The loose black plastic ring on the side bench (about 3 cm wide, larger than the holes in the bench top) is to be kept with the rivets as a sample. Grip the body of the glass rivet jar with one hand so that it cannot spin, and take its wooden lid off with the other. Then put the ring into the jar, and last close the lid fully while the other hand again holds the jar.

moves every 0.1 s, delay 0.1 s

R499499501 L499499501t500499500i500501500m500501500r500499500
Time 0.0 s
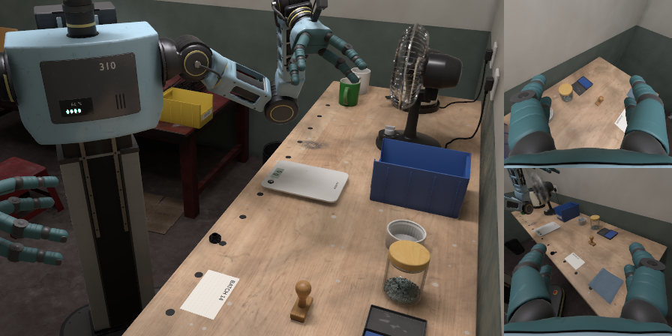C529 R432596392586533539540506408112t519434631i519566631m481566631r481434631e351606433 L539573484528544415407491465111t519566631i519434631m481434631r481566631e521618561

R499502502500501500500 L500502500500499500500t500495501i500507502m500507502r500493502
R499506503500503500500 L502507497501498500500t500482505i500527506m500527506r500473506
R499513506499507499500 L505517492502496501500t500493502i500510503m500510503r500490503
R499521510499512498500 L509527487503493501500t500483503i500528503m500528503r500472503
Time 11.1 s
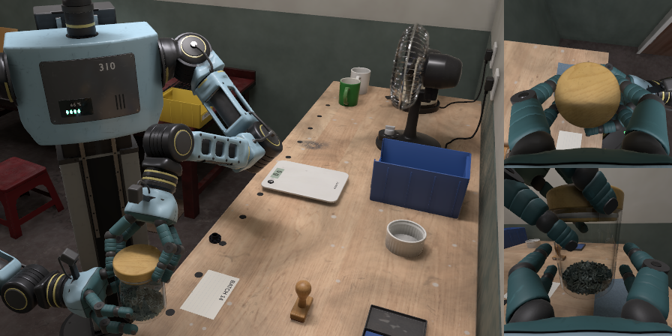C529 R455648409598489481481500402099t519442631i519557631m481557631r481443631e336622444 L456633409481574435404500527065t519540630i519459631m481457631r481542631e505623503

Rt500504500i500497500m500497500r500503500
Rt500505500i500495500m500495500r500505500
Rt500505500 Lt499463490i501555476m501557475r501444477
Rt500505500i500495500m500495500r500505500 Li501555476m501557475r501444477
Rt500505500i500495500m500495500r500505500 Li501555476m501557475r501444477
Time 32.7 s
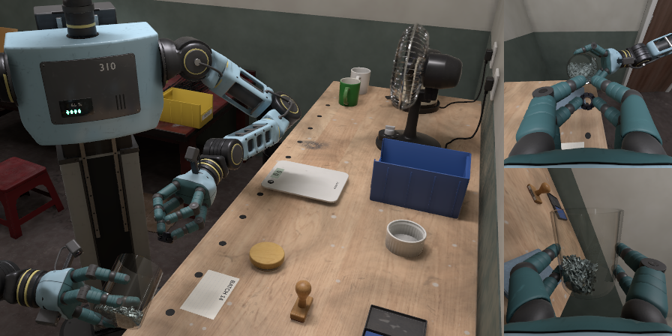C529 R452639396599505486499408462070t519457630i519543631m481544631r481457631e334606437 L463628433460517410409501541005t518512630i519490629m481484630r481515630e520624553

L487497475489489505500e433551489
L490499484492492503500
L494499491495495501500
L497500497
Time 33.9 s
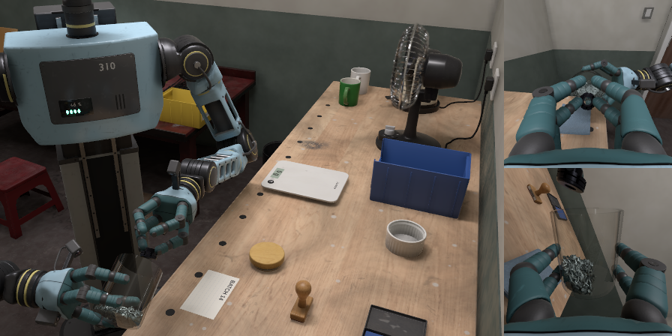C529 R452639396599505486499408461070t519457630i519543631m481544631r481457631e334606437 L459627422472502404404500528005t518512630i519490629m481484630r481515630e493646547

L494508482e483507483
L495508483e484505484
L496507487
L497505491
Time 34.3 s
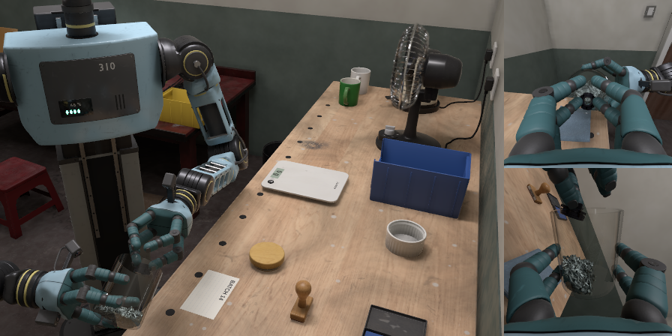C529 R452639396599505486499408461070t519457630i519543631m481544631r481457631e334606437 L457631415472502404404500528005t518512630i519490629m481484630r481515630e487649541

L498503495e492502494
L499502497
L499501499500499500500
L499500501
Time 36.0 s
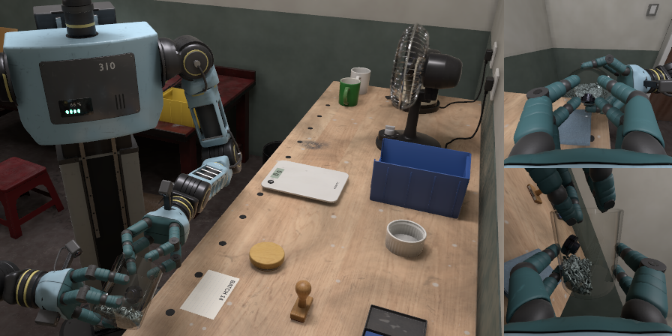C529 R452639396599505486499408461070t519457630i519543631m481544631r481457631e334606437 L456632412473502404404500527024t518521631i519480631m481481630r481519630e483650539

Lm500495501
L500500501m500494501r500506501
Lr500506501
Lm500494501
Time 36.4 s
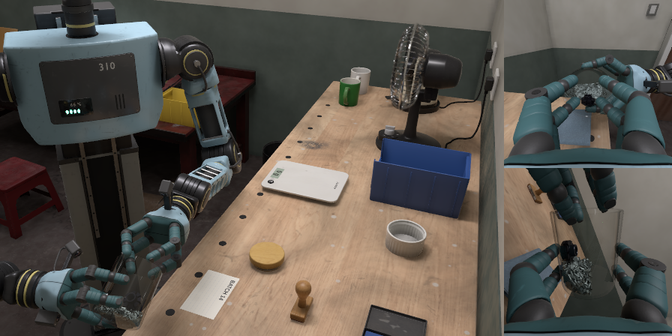C529 R452639396599505486499408462070t518457630i519543631m481544631r481457631e334606437 L456632412473502404404500527027t518522631i519478631m481480630r481520631e483650539

Lm500493501r500507501
hold
hold
Lm500493502r500507502
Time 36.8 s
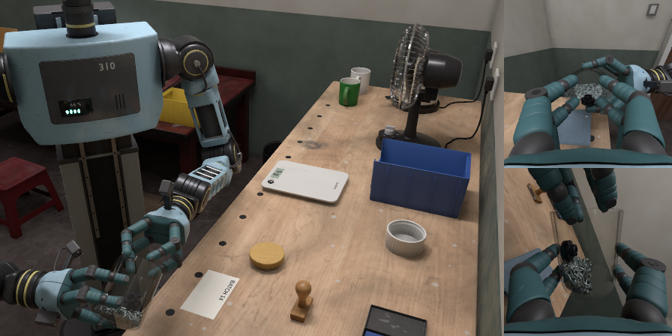C529 R452639396599505486499408462070t518457630i519543631m481544631r481457631e334606437 L456632412473502404404500527027t518522631i519478631m481479630r481521631e483650539

hold
Lm500492502r500508502
hold
L500500502r500508501
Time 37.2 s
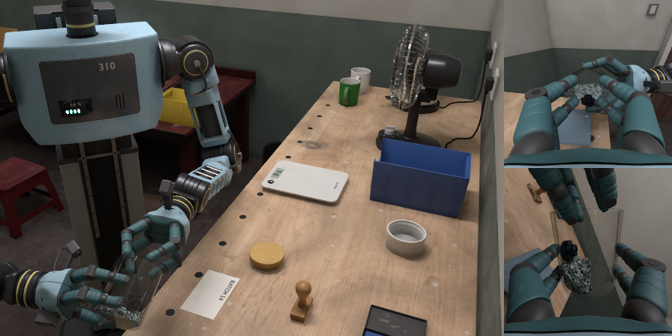C529 R452639396599505486499407462070t518457630i519543631m481544631r481457631e334606437 L457632412473502404404500527027t518522631i519478631m481479631r481521631e483650539

L501499504
L502497507m500492501r500508501
L503494512
L504492516
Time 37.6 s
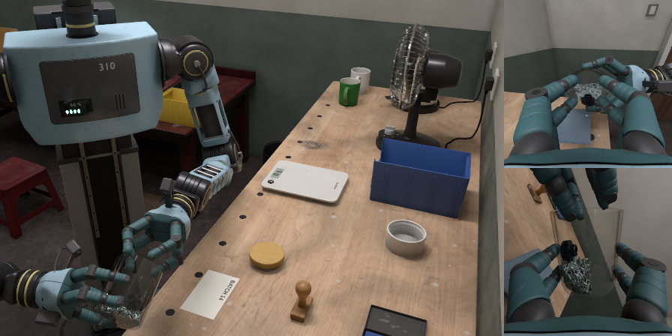C529 R452639396599505486499408462070t518457630i519543631m481544631r481457631e334606437 L457631414473502404404500527027t518522631i519478631m481475632r481525632e483650540

L505490518m500497500
L505490517m500504500r500497500
L503493513m500506499r500494499
L502495508
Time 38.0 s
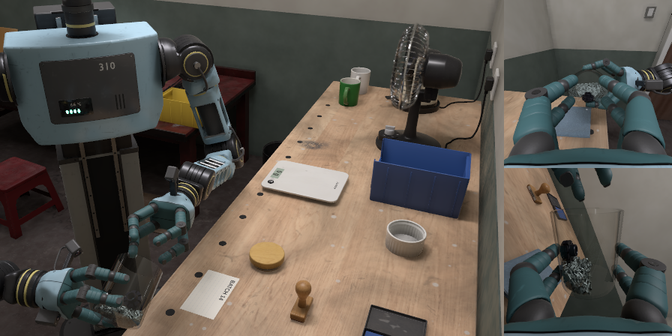C529 R452639396599504486499408461070t519457630i519543631m481544631r481457631e334606437 L459628420473502404404500527027t518522631i519478631m481473632r481528632e484650545

hold
hold
L500499502
hold
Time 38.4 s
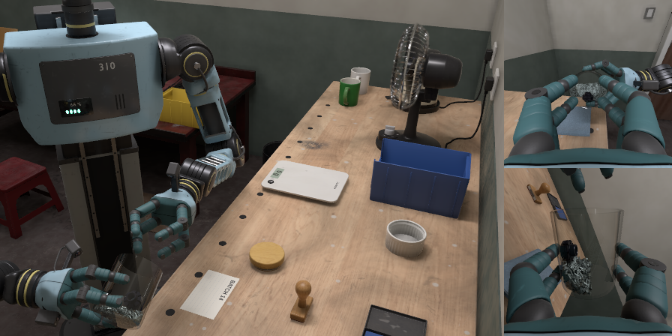C529 R452639396599505486499408461070t519457630i519543631m481544631r481457631e334606437 L459628421473502404404500527027t518522631i519478631m481477631r481523631e485649546

hold
hold
hold
Lt500502500i500498500m500499500r500501500
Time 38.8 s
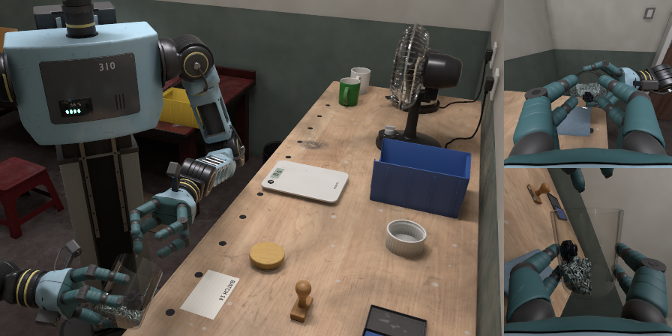C529 R452639396599505486499408461070t519457630i519543631m481544631r481457631e334606437 L459628421473502404404500527027t518522631i519478631m481477631r481523631e485649546

L502500503502501499500t500513500i500486500m500487500r500513500
L505500506504501498500t500525500i500474500m500475500r500525500
L511499511508501497500t500528500i500471500m500472500r500528500
L516499515513501496500
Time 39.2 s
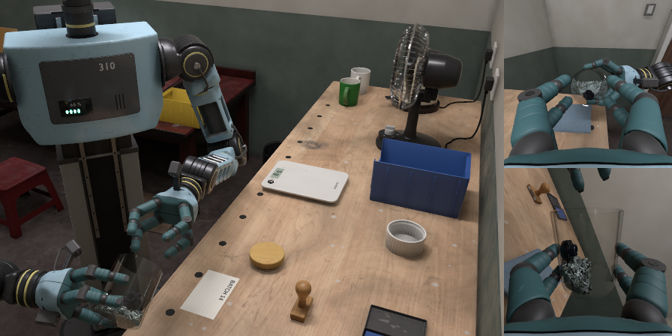C529 R452639396599505486499408461070t519457630i519543631m481544631r481457631e334606437 L460628422472505404404500528059t518539631i519463632m481463632r481537632e486649547

R500499502501500499500 L522500519517502494500
R501500502502500499500 L525500522519502494500
R501501503503500499500 L527502523521502493500
R501501503505500498500 L527504524521502493500
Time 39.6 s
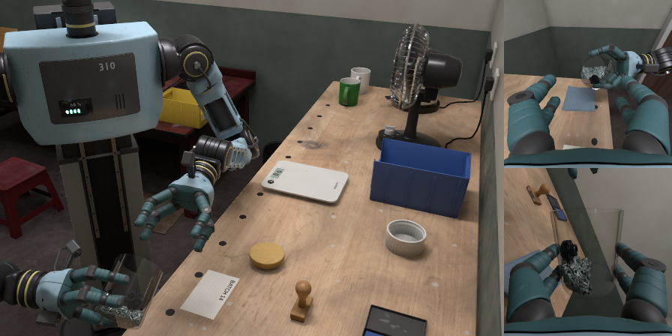C529 R452639396599504486498408460070t519457630i519543631m481544631r481457631e334607437 L468629429471527408405500530089t518553631i519448631m481448631r481552631e494646548

R500502503506500498500 L527507524521502492500
R500502503506500498500 L526510525521502492500e529481498
R500502503506500498500 L526514525522502492500e525481498
R500502503507500498500 L526516525522502492500
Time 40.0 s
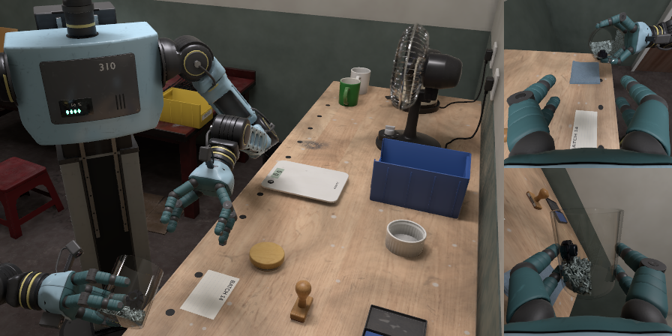C529 R452640397599503486496412453070t519457630i519543631m481544631r481457631e335607437 L478632438473552419405501532089t518553631i519447631m481448631r481552631e506639549

R500501503507500498500 L526516525521502492500
R500502503507500498500 L526517525521502492500
R500502503507501497500 L526517525522502492500
R500502503507501497500 L525518525522502492500
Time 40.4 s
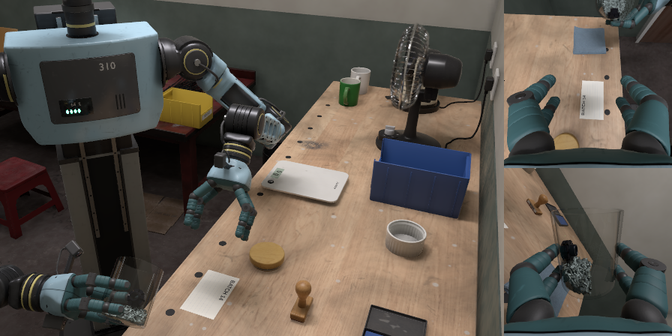C529 R452641398599502486494416446070t519457630i519543631m481544631r481457631e335608437 L487639447477574437406500535089t518553631i519447631m481448631r481552631e514631550

R500502504507500498500 L525519524522502492500e513486493
R500501504508500498500 L525520524521502492500
R500501504508500498500 L526521524521502491500
R500501504507500497500 L526522524521502491500
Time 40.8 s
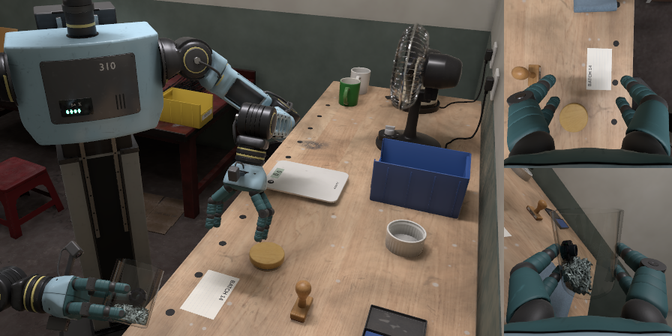C529 R453642399599500486491422438070t519457630i519543631m481544631r481457631e336609438 L496646456483590459407499537089t518553631i519447631m481448631r481552631e519626549

R500501503506500498500 L525522524521502491500
R500501503506500498500 L525522523521502491500
L523521521519502491500
R499500502503500499500 L520519519517501492500
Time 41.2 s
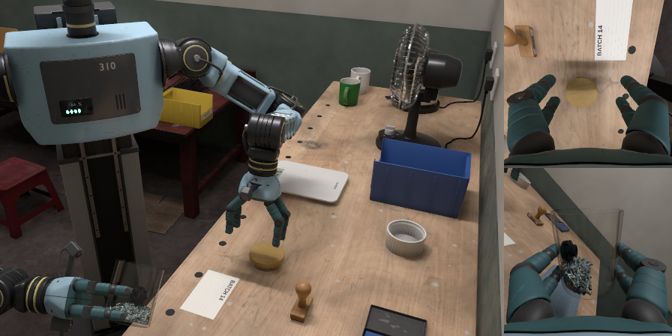C529 R453643400599499486489428432070t519457630i519543631m481544631r481457631e336610438 L506655465492599485408499540089t518553631i519447631m481448631r481552631e522621547

L514514515512501494500e505493494
L509508510508501496500e505493496
L504504506e503495497
L501501503e501498498
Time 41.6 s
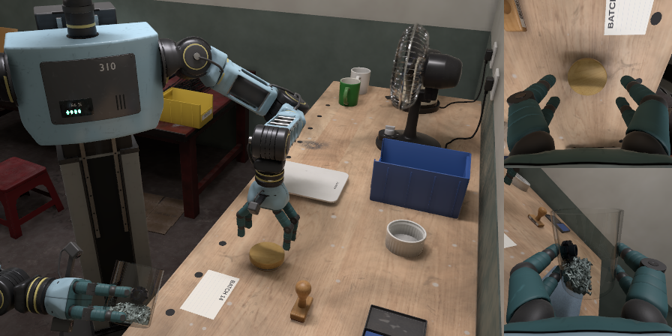C529 R453643400599499486489429430070t519457630i519543631m481544631r481457631e336610438 L511660470499600499409499541089t518553631i519447631m481448631r481552631e524619545

hold
hold
hold
hold
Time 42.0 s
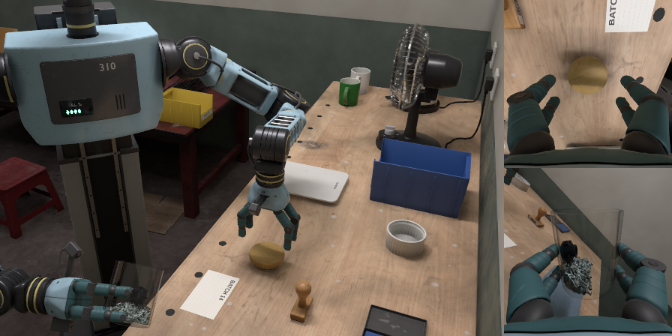C529 R453643400599499486489429430070t519457630i519543631m481544631r481457631e336610438 L512660470499600500409499541089t518553631i519447631m481448631r481552631e525618545

hold
hold
hold
hold
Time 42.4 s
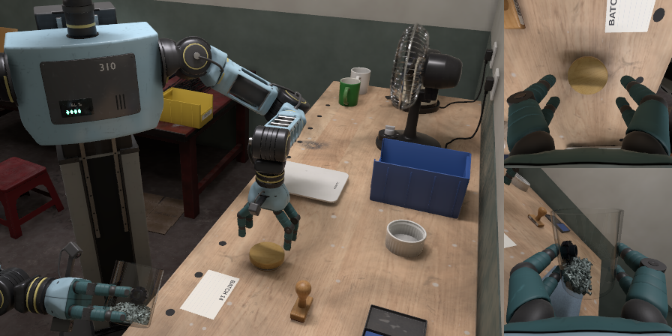C529 R453643400599499486489429430070t519457630i519543631m481544631r481457631e336610438 L512660470499600500409499541089t518553631i519447631m481448631r481552631e525618545

hold
hold
L499504501
L499509501500499499500
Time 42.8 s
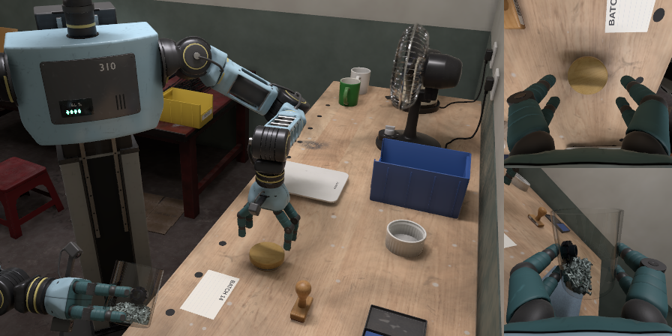C529 R453643400599499486489429430070t519457630i519543631m481544631r481457631e336610438 L512660470499600500409499541089t518553631i519447631m481448631r481552631e525618545

L499518501
L499524500
L499526501
L499523501
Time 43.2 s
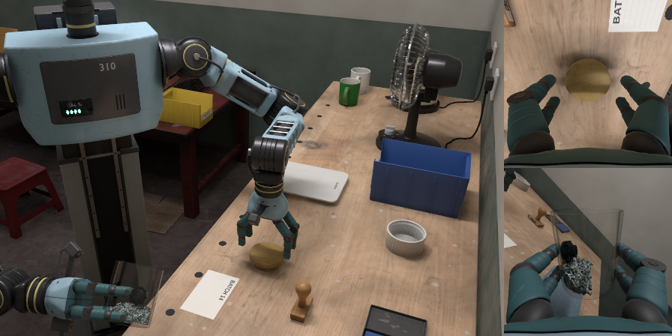C529 R453643400599499486489429430070t519457630i519543631m481544631r481457631e336610438 L511667470500600500408500540089t518553631i519447631m481448631r481552631e524619545

L499517501499500499500
L499511501
L499505501
hold
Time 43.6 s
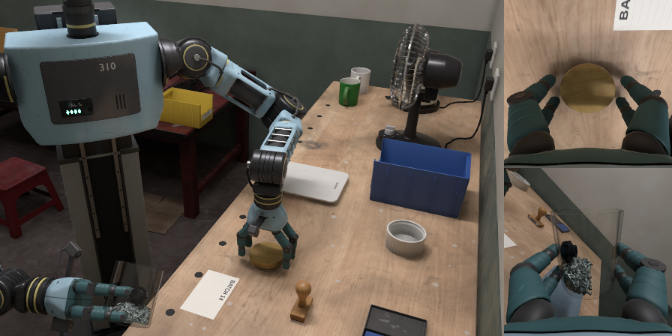C529 R453643400599499486489429430070t519457630i519543631m481544631r481457631e336610438 L511674470501600500408501540089t518553631i519447631m481448631r481552631e523621546

hold
hold
hold
hold
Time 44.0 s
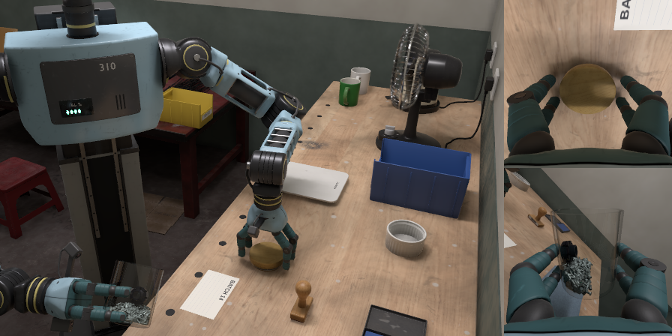C529 R453643400599499486489429430070t519457630i519543631m481544631r481457631e336610438 L511674470501600500408501540089t518553631i519447631m481448631r481552631e523621546

hold
hold
hold
Lt500494500i500504500m500504500r500496500
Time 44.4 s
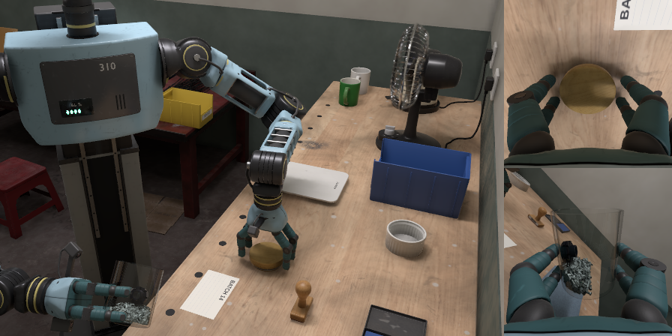C529 R453643400599499486489429430070t519457630i519543631m481544631r481457631e336610438 L511674470501600500408501540089t518553631i519447631m481448631r481552631e523621546

hold
Li500504500m500504500r500495500
Lt500494500i500504500m500504500r500495500
Lt500494500i500504500m500505500r500495500
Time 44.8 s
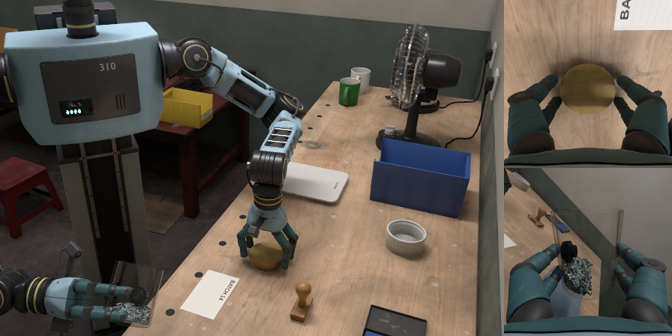C529 R453643400599499486489429430070t519457630i519543631m481544631r481457631e336610438 L511674470501600500408501540080t518548631i519451631m481451631r481549631e523621546

Li500504500r500495500
Lt500495500i500504500m500505500r500495500
Lt500495500i500504500m500505500r500495500
Lt500495500i500504500m500505500r500495500
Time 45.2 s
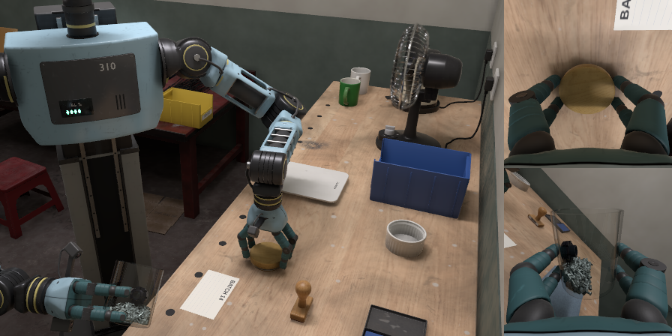C529 R453643400599499486489429430070t519457630i519543631m481544631r481457631e336610438 L511674470501600500408501540070t518541631i519455631m481456631r481543631e523621546

Lt500500501i500504500m500499500r500495500
Li500499500m500499500r500495500
Lt500492499i500512499m500512499r500489499
Lt500476495i500535493m500536493r500466492
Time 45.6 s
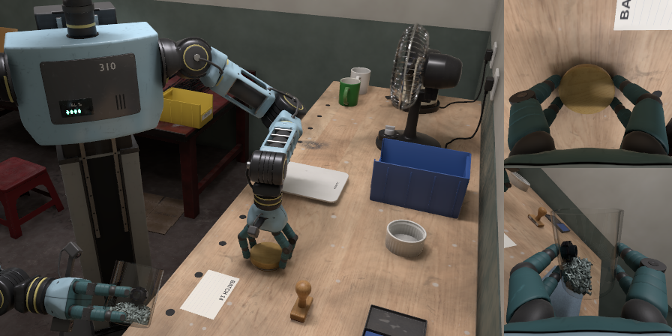C529 R453643400599499486489429430070t519457630i519543631m481544631r481457631e336610438 L511674470501600500408501540069t518541632i519455631m481455631r481540631e523621546

Lt500463489i500554481m500555481r500449479
L499498501t500462487i500557477m500558477r500445475
L499495501m500557476
L499489501m500557476r500447475
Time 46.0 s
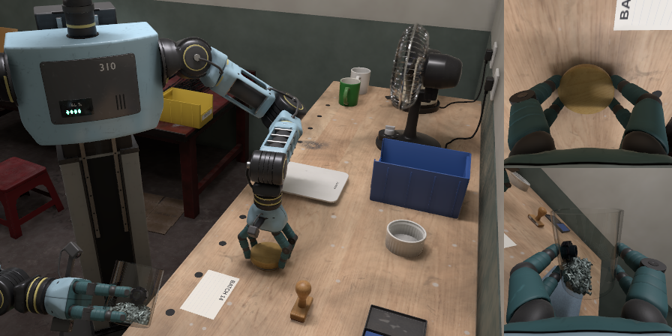C529 R453643400599499486489429430070t519457630i519543631m481544631r481457631e336610438 L511674470501600500408501540063t519537630i519458631m481458631r481537631e523621546

L498480499499500501500
L495472497498500502500i500557476
L488465491496499503500e500500490
L481461485493499503500e497504485
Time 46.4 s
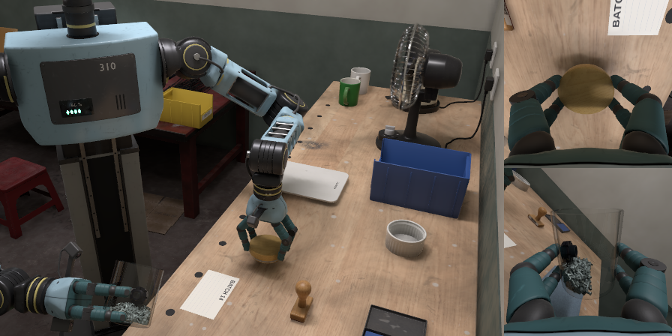C529 R453643400599499486489429430070t519457630i519543631m481544631r481457631e336610438 L510666469499600498408500540063t519537630i519458631m481458631r481537631e524619546

L474459478490498504500e497504481
L469459473488498505500e500498478
L466461471487498506500e499498475
L465462470487498506500
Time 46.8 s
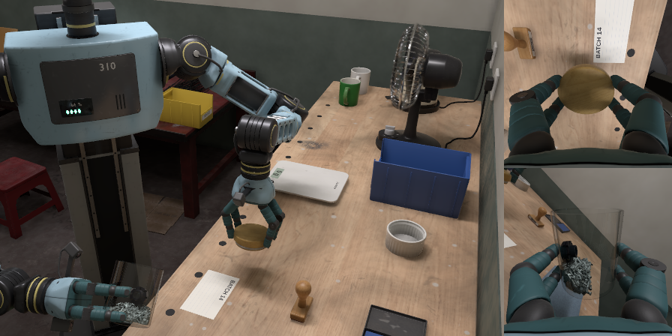C529 R453643400599499486489429430070t519457630i519543631m481544631r481457631e336610438 L501652460495599485407501538063t519537630i519458631m481458631r481537631e523620540

L463464470486497506500
L463464469485497506500
L463465469485497506500
L462466468485498506500
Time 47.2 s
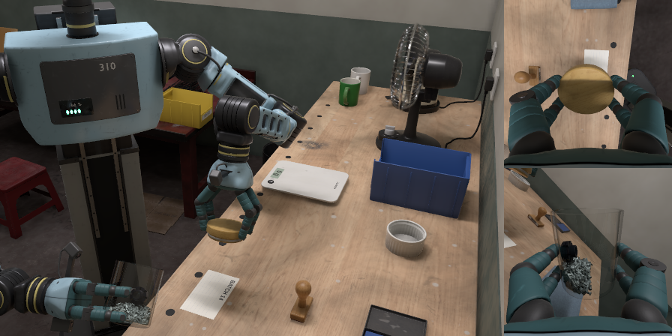C529 R453643400599499486489429430070t519457630i519543631m481544631r481457631e336610438 L488638448489594468406500535063t519537630i519458631m481458631r481537631e521621530

L462468468484498506500e483507469
L461472467484497506500
L460477465484497506500
L460483464484497506500
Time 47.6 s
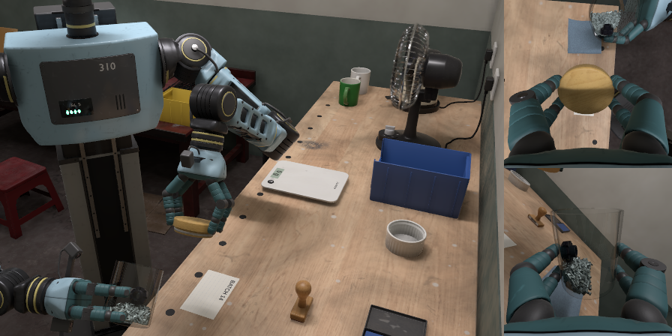C529 R453643400599499486489429430070t519457630i519543631m481544631r481457631e336610438 L474627435484586451405500531063t519537630i519458631m481458631r481537631e516623518

L462490466484498505500
L467495470486498505500e479510485
L475498479489498503500
L484500487493499502500
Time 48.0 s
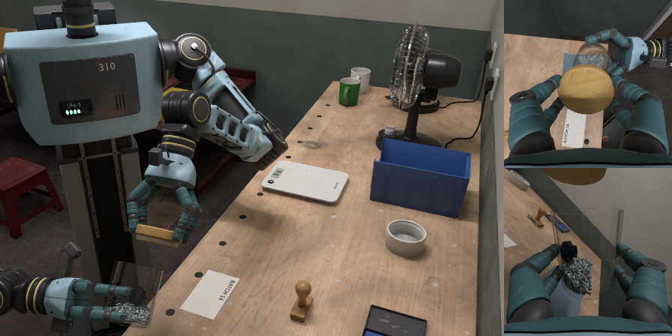C529 R453643400599499485489429430070t519457630i519543631m481544631r481457631e336610438 L461623422481575436404500529063t519537630i519458631m481458631r481537631e509625509

L492500494496499501500
hold
hold
hold
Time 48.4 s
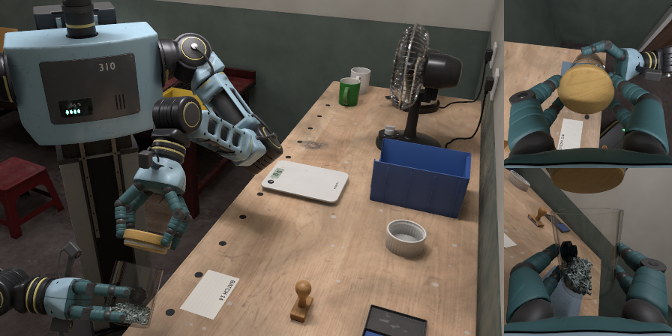C529 R453643400599499486489429430070t519457630i519543631m481544631r481457631e336610438 L458623419481571433404500527063t519537630i519458631m481458631r481537631e506627508

hold
hold
L501500502
hold
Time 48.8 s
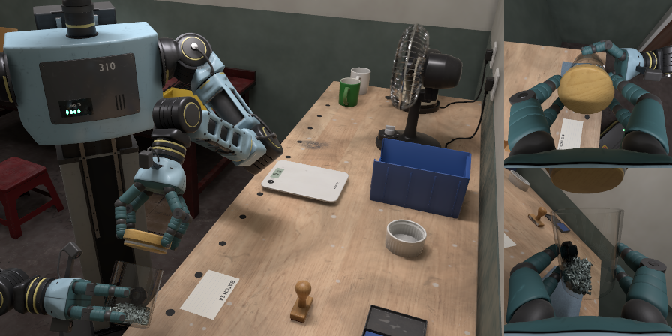C529 R453643400599499486489429430070t519457630i519543631m481544631r481457631e336610438 L458624419481571433404500527063t519537630i519458631m481458631r481537631e506627508

hold
hold
hold
hold
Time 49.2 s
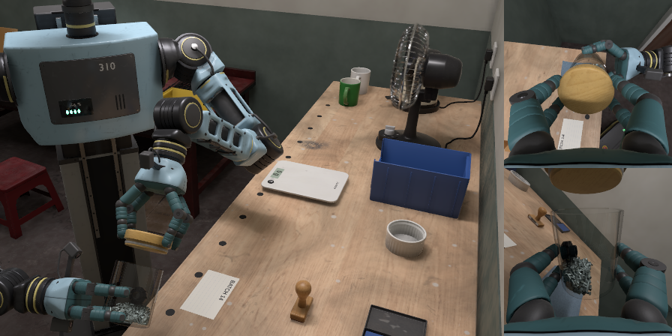C529 R453643400599499486489429430070t519457630i519543631m481544631r481457631e336610438 L459624419481571433404500527063t519537630i519458631m481458631r481537631e506627508

hold
L500499501
L499501499
L497504496t499464488i501557476m501557475r501447474
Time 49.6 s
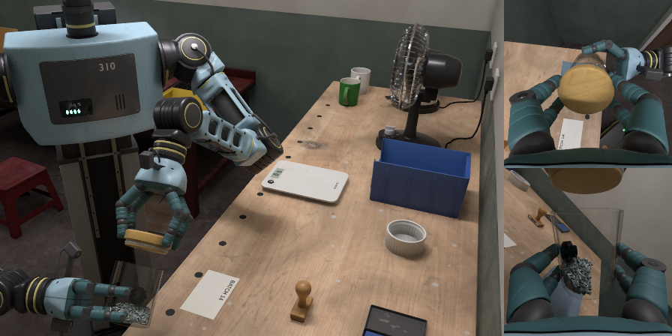C529 R453643400599499486489429430070t519457630i519543631m481544631r481457631e336610438 L459624419481571433404500527063t519537630i519458631m481458631r481537631e506627508

L495508492i501557476m501557475r501447474
L494511490i501557476m501557475r501447474
L495510490i501557476m501557475r501447474
L496508493i501557476m501557475r501447474
